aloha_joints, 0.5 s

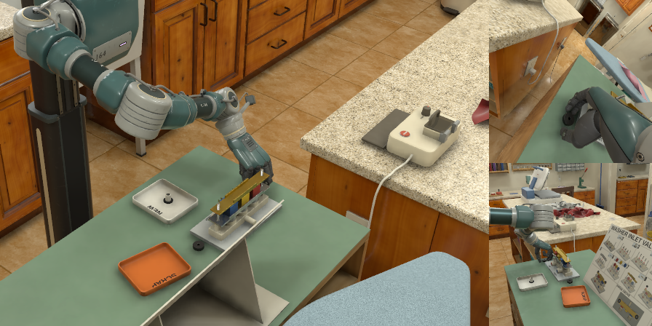R joints 82 6 -115 99 40 -76 110, 485 123 864, -1 0 -100, 100 -1 -1, 33, tips 15 23 124, 24 70 125, 6 70 125, -10 40 60, -22 40 54. Torso joints 745. Base. Camera 1312 -1154 2045, -45 67 -59, 81 59 5
[1.436, 0.107, -1.999, 1.727, 0.693, -1.319, 1.926, 0.34, 0.015, 0.023, 0.124, 0.024, 0.070, 0.125, 0.006, 0.070, 0.125, -0.010, 0.040, 0.060, -0.022, 0.040, 0.054, 0.745, 0.000, 0.000, 0.000]

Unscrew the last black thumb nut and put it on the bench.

[1.501, 0.132, -1.935, 1.793, 0.764, -1.372, 1.888, 0.16, 0.016, 0.037, 0.121, 0.023, 0.065, 0.124, 0.006, 0.064, 0.123, -0.010, 0.041, 0.062, -0.021, 0.040, 0.056, 0.749, 0.000, 0.000, 0.000]
